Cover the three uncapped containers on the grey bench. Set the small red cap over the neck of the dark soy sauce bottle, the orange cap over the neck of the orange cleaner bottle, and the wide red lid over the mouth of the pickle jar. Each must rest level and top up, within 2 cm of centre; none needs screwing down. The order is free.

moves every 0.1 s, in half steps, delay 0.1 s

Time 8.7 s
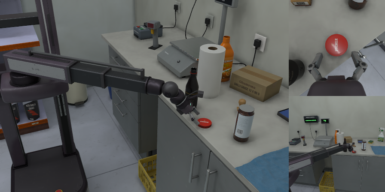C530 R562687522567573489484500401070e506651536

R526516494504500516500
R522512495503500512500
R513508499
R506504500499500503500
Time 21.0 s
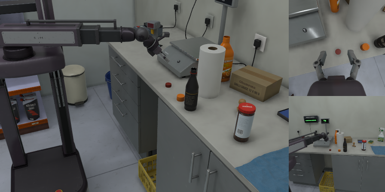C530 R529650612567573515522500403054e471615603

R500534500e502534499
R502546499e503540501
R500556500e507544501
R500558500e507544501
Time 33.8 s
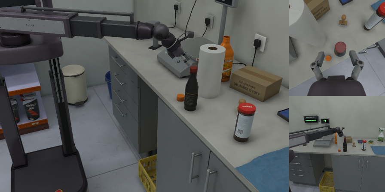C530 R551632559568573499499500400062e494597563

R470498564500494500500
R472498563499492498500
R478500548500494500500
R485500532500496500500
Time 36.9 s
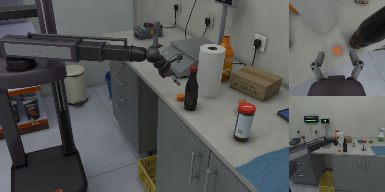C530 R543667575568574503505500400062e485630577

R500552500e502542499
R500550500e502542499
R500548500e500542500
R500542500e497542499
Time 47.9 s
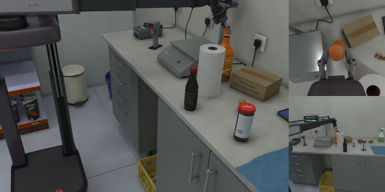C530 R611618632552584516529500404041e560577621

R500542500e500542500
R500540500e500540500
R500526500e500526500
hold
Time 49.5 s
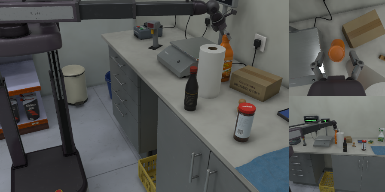C530 R611627632553583516529500404062e560586621

R487480495506500483500
R484478493508500482500
R470480491506500483500
R453480487504500483500
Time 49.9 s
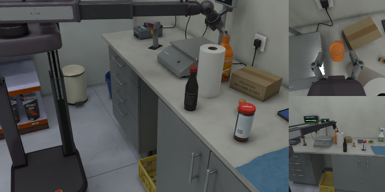C530 R607623631563575519529500404062e553586619

R444484484504500488500
R446490483503500492500
R458496487
R473500492
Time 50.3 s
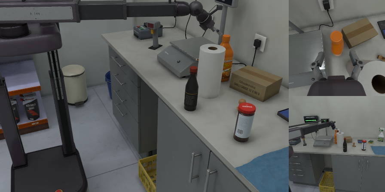C530 R596620628569569521529500404062e538586615

R486500497
hold
hold
hold
hold
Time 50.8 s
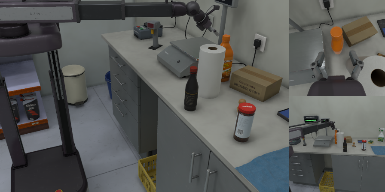C530 R593620627569569521529500404062e534586614

hold
R502500499
hold
hold
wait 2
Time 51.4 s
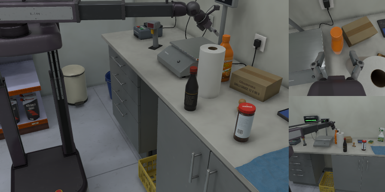C530 R593620627569569521529500404062e535586614

hold
hold
hold
hold
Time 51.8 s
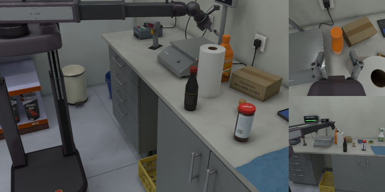C530 R593620627569569521529500404062e535586614

hold
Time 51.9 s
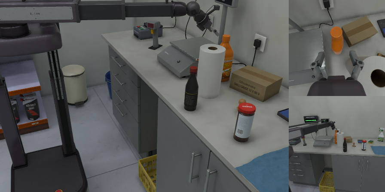C530 R593620627569569521529500404062e535586614

hold
hold
hold
hold
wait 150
done
